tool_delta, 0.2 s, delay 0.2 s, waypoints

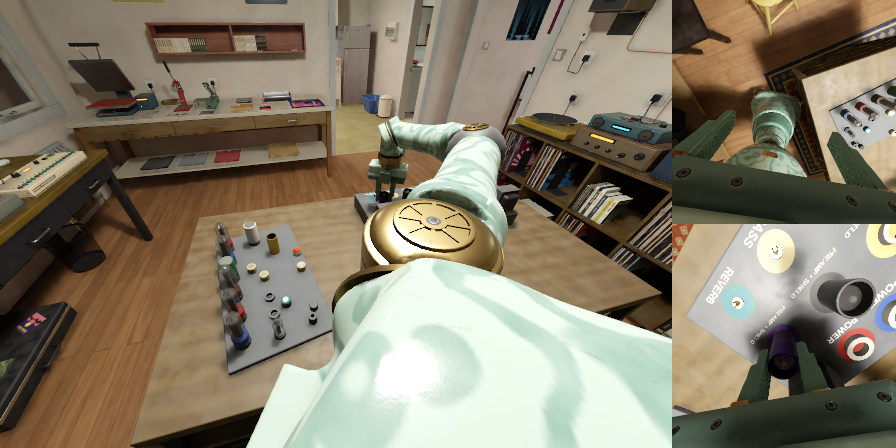R 157 438 681, 0 100 0, 93 0 -36, 30. L -345 168 21, 0 100 0, 31 0 95, 110. Base. Head -72 39. Camera 544, 0 63 78, 100 0 0

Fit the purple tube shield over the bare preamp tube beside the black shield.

R500500497500500500470 L499500500500500500500 B500500500
